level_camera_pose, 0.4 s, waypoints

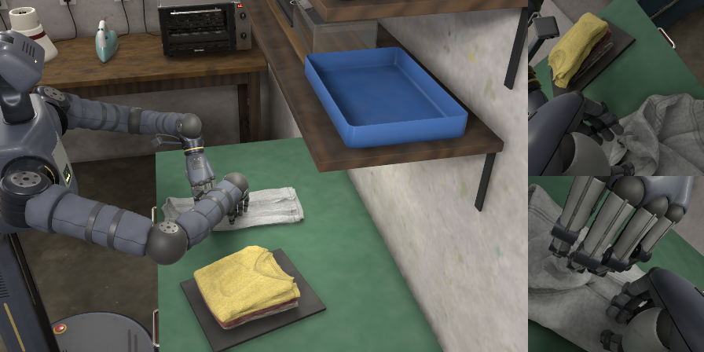R -117 1031 1302, 0 100 3, -9 -3 100, 14, tips 15 32 124, 21 61 125, 4 61 125, -12 62 122, -28 64 110. L -219 983 1328, -1 100 0, -32 0 95, 33, tips 15 -23 124, 21 -71 125, 4 -71 126, -13 -72 122, -28 -73 110. Base. Camera 1856, -1 56 83, 100 2 0
R471758575500600503491497600014t500500500i500500500m500500500r500500500l500500500 L445746582499600500468500595033t500500500i500500500m500500500r500500500l500500500 B500500500

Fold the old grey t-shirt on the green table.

R471760575500600504491496600014 L447748579500600500468500595034
